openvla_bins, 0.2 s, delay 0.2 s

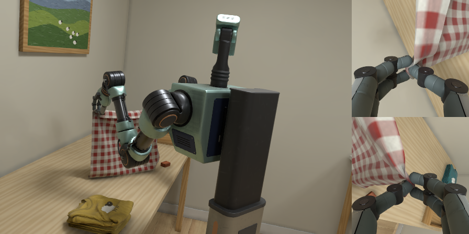R -88 -43 1733, -62 52 59, -18 -82 54, 0, tips 0 -6 142, 12 6 145, -12 6 144. L -361 -34 1513, -47 51 72, 33 86 -39, 0, tips 0 6 143, 12 -5 144, -12 -7 144. Base. Camera 646, 12 -97 -19

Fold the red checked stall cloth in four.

119 130 129 123 125 126 0 128 128 128 128 128 128 128 128 128 119 130 129 125 124 125 0 128 128 128 128 128 128 128 128 128 128 128 128
